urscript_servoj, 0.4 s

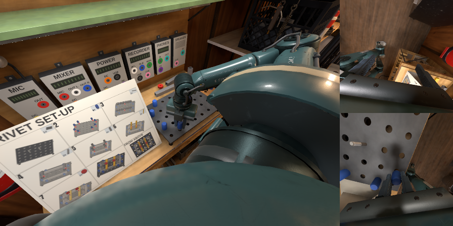R joints 87 91 -112 133 -108 72 115, 278 -351 86, 0 0 -100, -94 -35 0, 24. L joints -3 98 6 142 -83 84 -41, 272 309 213, 1 -1 -100, 100 -7 1, 110. Torso joints 465. Base. Head -49 48. Camera 81 -59 551, 44 -50 -74, -75 -66 0
servoj([1.5145, 1.5809, -1.9494, 2.3237, -1.8815, 1.2583, 2.0103]) # right
rq_move(199) # right
servoj([-0.0563, 1.7134, 0.0973, 2.4818, -1.4567, 1.4723, -0.7236]) # left
rq_move(0) # left
set_torso([0.465])
set_base([0.000, 0.000, 0.0000])
set_head([-0.8495, 0.8403])

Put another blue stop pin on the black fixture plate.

servoj([1.5108, 1.5851, -1.9506, 2.3233, -1.8843, 1.2539, 2.0146]) # right
rq_move(255) # right
servoj([-0.0549, 1.7121, 0.0961, 2.4818, -1.4572, 1.4733, -0.7237]) # left
set_base([0.000, 0.000, 0.0002])
